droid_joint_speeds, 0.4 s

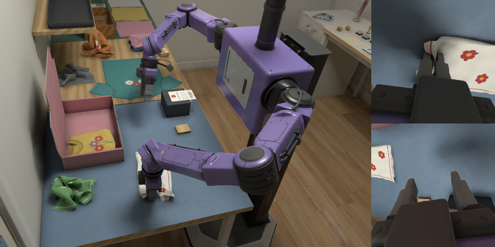R joints 79 81 96 133 -72 -79 74, 411 -221 138, 20 29 -94, 4 -96 -29, 61. L joints 94 45 62 103 -71 -74 70, 475 180 13, -1 -5 -100, -14 -99 5, 9. Torso joints 729. Base. Camera 632 825 896, -28 -71 -64, -95 31 7

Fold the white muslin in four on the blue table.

[0.00, 0.00, 0.00, 0.00, 0.00, 0.00, 0.00, 0.35, 0.01, -0.02, 0.00, 0.00, 0.01, 0.01, 0.02, 0.93, 0.000, 0.000, 0.000, 0.000]
